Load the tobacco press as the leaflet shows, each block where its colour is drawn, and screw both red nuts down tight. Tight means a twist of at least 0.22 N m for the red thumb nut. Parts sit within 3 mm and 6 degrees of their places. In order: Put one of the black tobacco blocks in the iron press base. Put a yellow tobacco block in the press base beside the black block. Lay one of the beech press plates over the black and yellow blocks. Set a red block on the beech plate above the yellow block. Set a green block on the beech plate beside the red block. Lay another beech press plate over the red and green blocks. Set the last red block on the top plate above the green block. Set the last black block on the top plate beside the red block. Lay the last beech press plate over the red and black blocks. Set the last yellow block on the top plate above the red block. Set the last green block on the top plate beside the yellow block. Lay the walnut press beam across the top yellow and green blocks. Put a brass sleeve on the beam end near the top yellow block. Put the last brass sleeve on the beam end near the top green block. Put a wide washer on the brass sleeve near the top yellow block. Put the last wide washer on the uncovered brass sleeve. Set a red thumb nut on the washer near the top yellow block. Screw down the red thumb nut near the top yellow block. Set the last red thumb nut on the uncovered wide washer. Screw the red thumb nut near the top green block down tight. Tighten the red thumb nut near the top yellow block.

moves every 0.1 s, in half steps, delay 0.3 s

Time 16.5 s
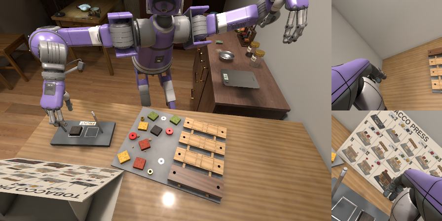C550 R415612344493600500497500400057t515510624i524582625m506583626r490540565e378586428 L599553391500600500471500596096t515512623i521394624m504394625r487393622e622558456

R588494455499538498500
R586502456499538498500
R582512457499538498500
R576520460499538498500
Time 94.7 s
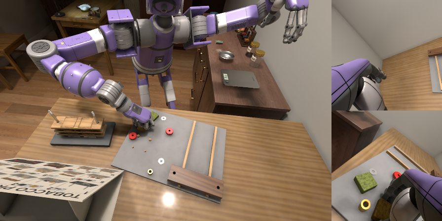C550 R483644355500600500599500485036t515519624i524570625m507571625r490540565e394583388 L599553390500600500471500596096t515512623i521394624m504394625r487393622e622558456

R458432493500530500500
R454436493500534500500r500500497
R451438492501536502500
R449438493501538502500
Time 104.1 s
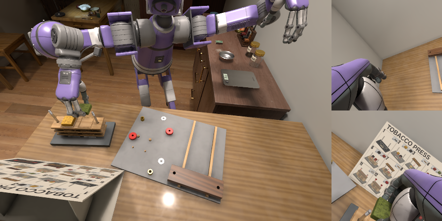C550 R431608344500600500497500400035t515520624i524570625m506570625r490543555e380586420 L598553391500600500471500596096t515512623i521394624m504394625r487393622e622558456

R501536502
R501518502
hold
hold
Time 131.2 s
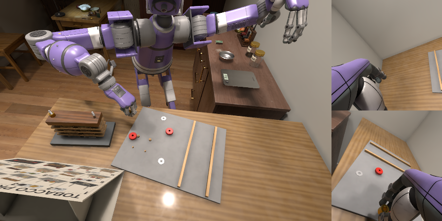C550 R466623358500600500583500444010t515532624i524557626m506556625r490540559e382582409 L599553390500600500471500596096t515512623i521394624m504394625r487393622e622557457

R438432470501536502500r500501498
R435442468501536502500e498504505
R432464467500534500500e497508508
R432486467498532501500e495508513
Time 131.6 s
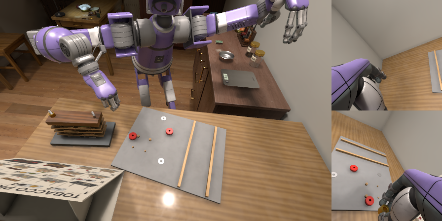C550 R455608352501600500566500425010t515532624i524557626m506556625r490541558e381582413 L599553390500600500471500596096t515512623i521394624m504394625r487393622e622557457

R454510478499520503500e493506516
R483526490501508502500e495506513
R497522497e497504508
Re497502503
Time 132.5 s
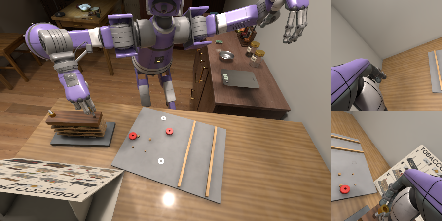C550 R440606345500600501545501411010t515532624i524557626m506556625r490542556e380583417 L599553390500600500471500596096t515512623i521394624m504394625r487393622e622558456

R498506501
R500508500
R500508500
R500506500
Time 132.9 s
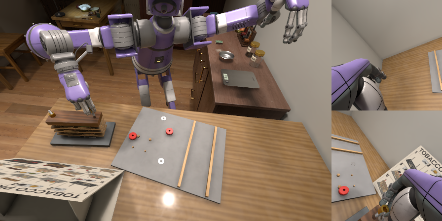C550 R440606345502600497545497411010t515532624i524557626m506556625r490543556e380584419 L599553390500600500471500596096t515512623i521394624m504394625r487393622e622558456

R500506500
R500508500
R500508500
R500508500
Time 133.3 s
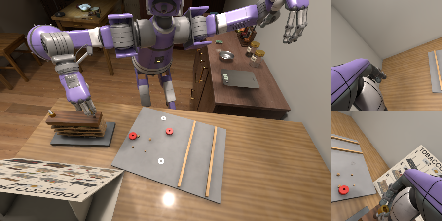C550 R440607345501600497545497411010t515532624i524557626m506556625r490543556e380584419 L599553390500600500471500596096t515512623i521394624m504394625r487393622e622558456

R500510500
R500512500
R500510500
R500510500
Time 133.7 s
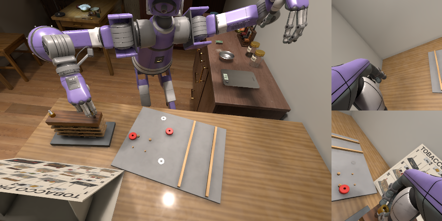C550 R440609345501600497545497411010t515532624i524557626m506556625r490543556e380584420 L599553390500600500471500596096t515512623i521394624m504394625r487393622e622558456

R500510500
R500510500
R500510500
R500512500
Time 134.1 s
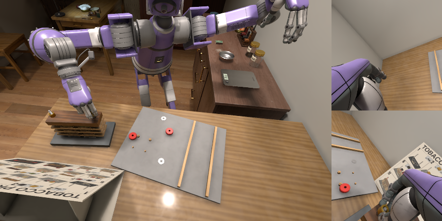C550 R440612345501600497545497411010t515532624i524557626m506556625r490543556e379585420 L599553390500600500471500596096t515512623i521394624m504394625r487393622e622558456

R500512500
R500510500e501508502 Le500498500
hold
hold
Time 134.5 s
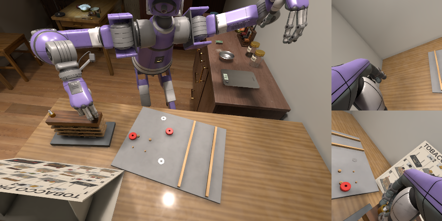C550 R440614345502600497545497411010t515532624i524557626m506556625r490543556e379585421 L599553390500600500471500596096t515512623i521394624m504394625r487393622e622558456

hold
hold
Rt501506499i499496499m500498499
R500498500t500501500i500499500m500499500
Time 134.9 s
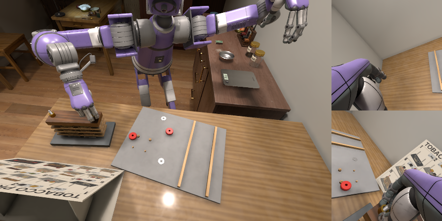C550 R440615345501600497545497411010t515532624i524557626m506556625r490543556e379586421 L599553390500600500471500596096t515512623i521394624m504394625r487393622e622558456

Rt500499500i500501500m500501500
Rt500499500i500502500m500502500
R500498500t500498500i500503500m500503500
R500494500t500498500i500503500m500503500
R500490500t500493500i500509500m500510500r500498504
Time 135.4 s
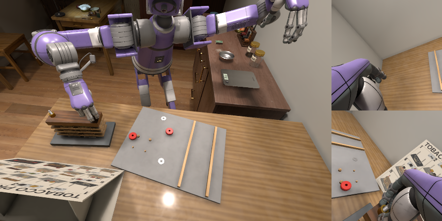C550 R440615345501600497545497411013t515530625i524558626m506557626r490543556e379586421 L599553390500600500471500596096t515512623i521394624m504394625r487393622e622558456

R500484500t500496500r500499505
R500468500t500498500r500499505
R500456500t500501500m500502500r500499506
R500460500
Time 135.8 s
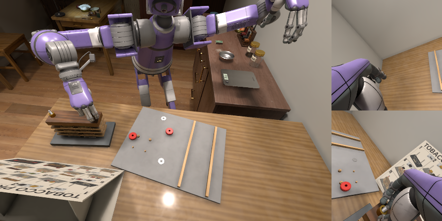C550 R440613345502600498545497411026t515525625i524566626m506566625r490542559e379585420 L599553390500600500471500596096t515512623i521394624m504394625r487393622e622558456

R500472500r500499504
R500486500
hold
hold
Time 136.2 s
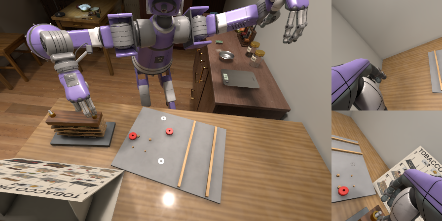C550 R440605345501600497545497411028t515525625i524568626m506568625r490541565e380584418 L599553390500600500471500596096t515512623i521394624m504394625r487393622e622558456

hold
Rt500499500i499501500
Rt500491501i499511501m499492494
Rt500478501i497524501m499481478
Rt500469499i495530499m499478462
Rt500471497i495525497m500487460
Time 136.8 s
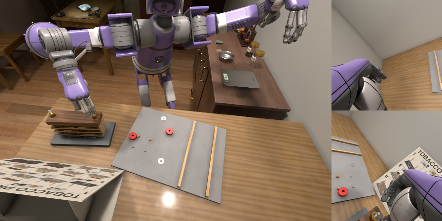C550 R440604345501600497545497411028t515525625i524569626m506568625r490540566e380584418 L599553390500600500471500596096t515512623i521394624m504394625r487393622e622558456

Rt500481497i495515496m501495472
Ri496507498
Rm501499495
hold
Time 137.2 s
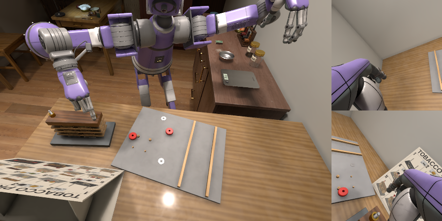C550 R440604345501600497545497411068t515491623i518603625m505545580r490540566e380584418 L599553390500600500471500596096t515512623i521394624m504394625r487393622e622558456

hold
R514500492500502500500t500511502i499495502
R531500485500504500500t500516502i499489502
R553504476500508500500t500515499i500489502
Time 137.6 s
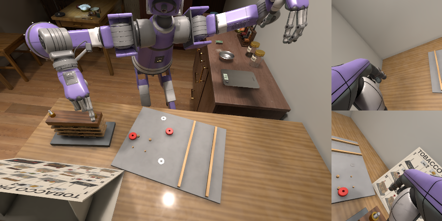C550 R440604345501600497545497411072t515488623i515606624m506544575r490540566e380584418 L599553390500600500471500596096t515512623i521394624m504394625r487393622e622558456

R572510466500510500500t500511494i500488498
R584520461500512500500t500510488i500490493
R589528459500514500500t501511484i500490488
R587540460500514500500t501510487i501489484e550476417
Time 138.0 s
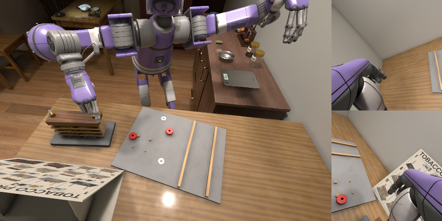C550 R450605340501600498540497408048t515505623i515593626m506544575r490540566e383580407 L599553390500600500471500596096t515512623i521394624m504394625r487393622e622558456

R584548461500512500500i502490489e552480422
R582552462500512500500i501491494
R580556463502514499500t500505499i500497498
R578556463500514500500t500503500i500499499
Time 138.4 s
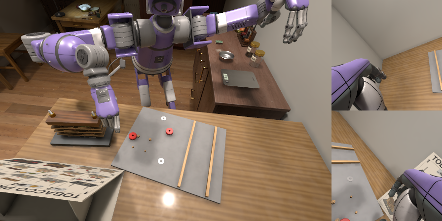C550 R469613331501600498531498405028t516517607i516577609m506544575r490540566e394575389 L599553390500600500471500596096t515512623i521394624m504394625r487393622e622557457

R578556463500512500500i500498499m500499499
R576556464500512500500t500499500i500498500e581506440
R578558463500514500500i500499500
R571554467500512500500t500502499i500497499m500500499r500500499
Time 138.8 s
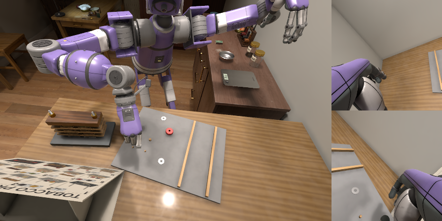C550 R484624324500600499523499403023t516521606i516574607m506544575r490540566e405575376 L599553390500600500471500596096t515512623i521394624m504394625r487393622e622557456

R559554471500510500500t501501500i500500501m500500501r500500501
R537546480t500502500i500497500m500501500r500500499
R516538491t501500501i500501501m500500501r500500501
R502520499
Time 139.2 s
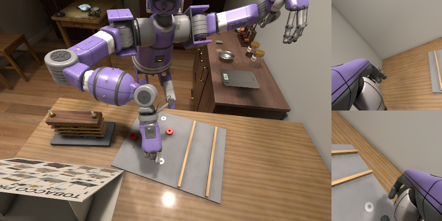C550 R502637316500600500513500401020t516522606i517571607m506543574r490540566e426580363 L599553390500600500471500596096t515512623i521394624m504394625r487393622e623557457

hold
R498500501500502500500
hold
hold
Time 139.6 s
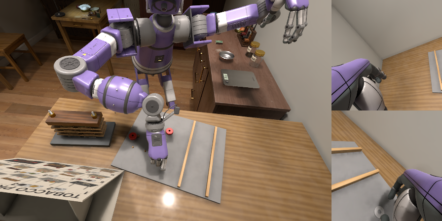C550 R504642315500600500512500401020t517522607i517571608m506543575r490540566e429582362 L598553390500600500471500596096t515512623i521394624m504394625r487393622e623557457

R499518498
R499534498
R500538500e506514498
R500530500e506510498
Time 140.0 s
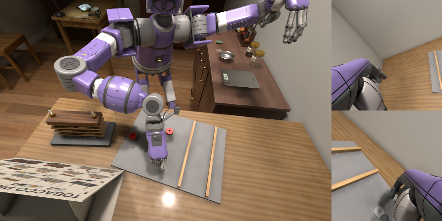C550 R504643315500600500511500401021t517522607i517572608m506543575r490540566e429582362 L599553390500600500471500596096t515512623i521394624m504394625r487393622e623557457

R500518500e504508498
R500506500e500502500
hold
hold
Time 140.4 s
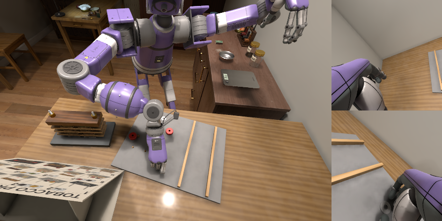C550 R504650315500600500511500401020t517522607i517571608m506543575r490540566e430585362 L599553390500600500471500596096t515512623i521394624m504394625r487393622e623557457

R501504502t500505499i500495500
hold
Rt500505500
Ri500496500
Ri500496501
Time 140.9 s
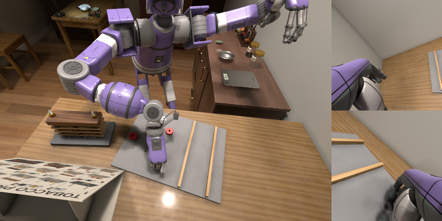C550 R504650315500600500511500401017t517524606i517569607m506543575r490540566e430586362 L599553390500600500471500596096t515512623i521394624m504394625r487393622e622557457

Rt500502500i500496501
Rt500503500i500496501
Rt500503500i500495500
Rt500503500
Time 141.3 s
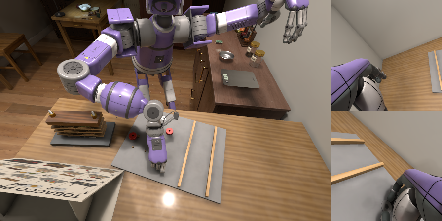C550 R504650315500600500511500401011t517528606i518564607m506543575r490540566e430586362 L599553391500600500471500596096t515512623i521394624m504394625r487393622e622557457

R499504503t500500499i500499499m500500499r500500499
R499502503t501503498i501497498m500500497r500500497
R499498503
R498486501t501504499i501496499m500500497r500500497
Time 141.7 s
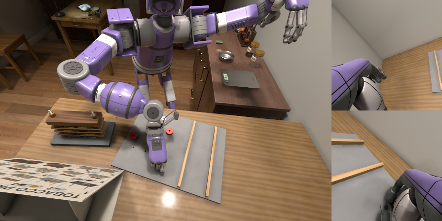C550 R504650315500600500511500401009t517529607i518562608m507543574r490540566e430586362 L599553390500600500471500596096t515512623i521394624m504394625r487393622e622557457

R496470500500498500500m500500497r500500497
R476452505500496500500m500500497r500500497
R453438513500494500500m500500497r500500497
R433436521500494500500e430466535
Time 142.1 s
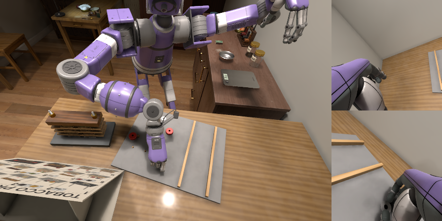C550 R503647315500600500512500401008t518530607i518562608m507543571r490540562e429584362 L599553390500600500471500596096t515512623i521394624m504394625r487393622e622557457

R421438524500492500500t499503498m500500497r500501498 Le499500498
R419440523500492500500
R419442523503492501500e426482557 Le498502496
R417434524500490500500t500503498m500501498r500501498e430478566
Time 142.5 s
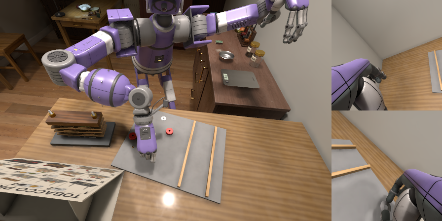C550 R492635318500600499516499401008t518530607i518562608m507543568r490540560e419580367 L599552390500600500471500596096t515512623i521394624m504394625r487393622e623557457

R419440525500490500500
R419440523500492500500
R417440524503492501500
R413444525503492501500
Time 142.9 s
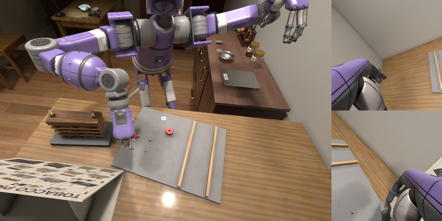C550 R472621324500600499524499403009t518530607i518563608m507544565r490542557e399575383 L599553390500600500471500596096t515512623i521394624m504394625r487393622e622557457

R409448527501490502500
R409460527500490500500
R407470526500492500500
R403482527503492501500
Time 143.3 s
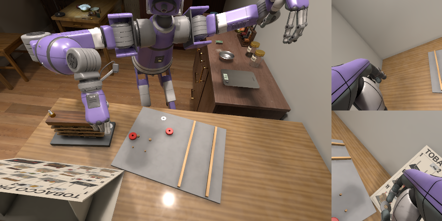C550 R456610329500600500529500404009t518530607i518563608m507544564r490542557e390576394 L599553390500600500471500596096t515512623i521394624m504394625r487393622e622557457

R401490528503490501500
R397496529500490500500e481528570
R397500529500492500500e486530566
R399500529501492502500e492530553
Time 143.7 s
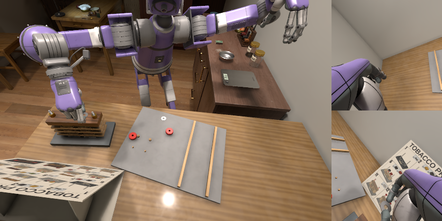C550 R433604336500600500536500407009t518530607i518563608m507544564r490542557e381582413 L599553390500600500471500596096t515512623i521394624m504394625r487393622e622558457

R403502527501492502500
R409514527501492502500
R427524522501494502500
R455532512500496500500
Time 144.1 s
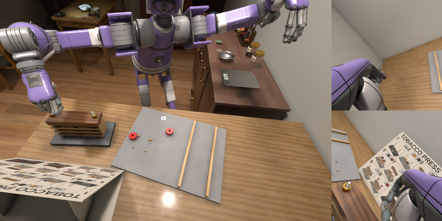C550 R413604341500600500541500409009t518530607i518563608m507544564r490542557e379587423 L599553390500600500471500596096t515512623i521394624m504394625r487393622e622557457

R484534504
R498522501
hold
hold
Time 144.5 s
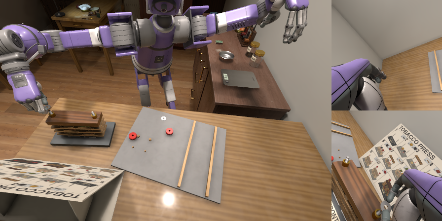C550 R400610345501600500545500411009t518530607i518563608m507544564r490542557e378591433 L599553390500600500471500596096t515512623i521394624m504394625r487393622e622557457

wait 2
R501500497
R501502497497500499500
R500506500
R500508500
R500508500
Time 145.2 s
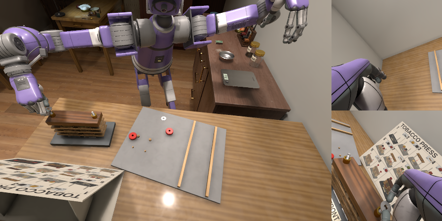C550 R401611345500600500545500411009t518530607i518563608m507544564r490542557e378591433 L599553390500600500471500596096t515512623i521394624m504394625r487393622e622557457

R500506500
R500506500
R500508500
R500498500
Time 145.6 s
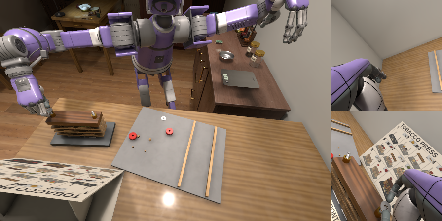C550 R401613345501600499545499411009t518530607i518563608m507544564r490542557e378591434 L599553390500600500471500596096t515512623i521394624m504394625r487393622e622557457

hold
hold
hold
hold
